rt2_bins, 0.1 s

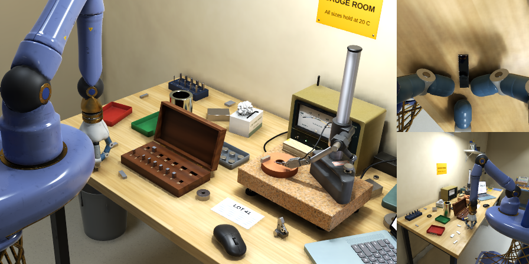R 326 126 3, 0 -1 -100, 53 -85 0, 19, tips 0 -18 133, 15 9 133, -15 9 133. Base. Camera -539 -1116 942, 64 60 -48, 70 -71 3

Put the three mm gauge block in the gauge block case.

0 128 128 128 129 127 128 221 128 128 128 128 128 128 128 128 128 128 128 128
